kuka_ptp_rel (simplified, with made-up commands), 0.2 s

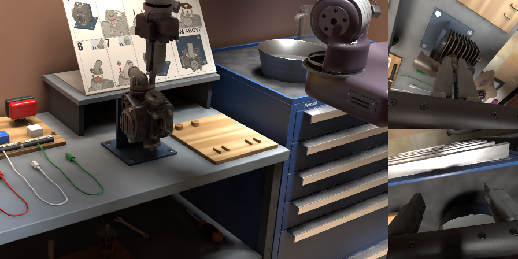R joints -8 0 34 123 0 23 8, 314 -155 222, 0 0 -100, 0 100 0, 94. L joints 27 23 33 82 0 41 81, 439 383 220, 2 1 -100, -95 -31 -2, 10. Torso joints 838. Base. Camera -789 1212 703, 72 -57 -40, -59 -80 6

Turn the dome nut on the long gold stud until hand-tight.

L: PTP_REL {A1 -0.05, A2 -0.46, A3 0.21, A4 0.56, A5 -0.39, A6 -0.45, A7 -15.17}
L: GRIP(0.1)
